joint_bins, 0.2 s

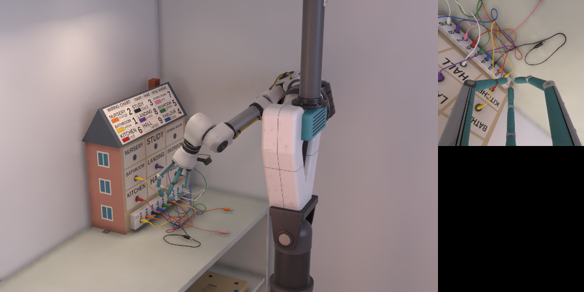R joints 76 66 -105 130 38 -65 -25, 539 -258 151, 46 0 -89, -21 97 -11, 20, tips 0 -16 199, 14 8 200, -14 8 200. Torso joints 522. Base. Camera -472 1439 1011, 41 -85 -33, -90 -43 -1

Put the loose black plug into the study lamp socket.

129 121 139 117 168 121 171 29 128 128 128 128 128 128 128 128 128 128 128 128 128
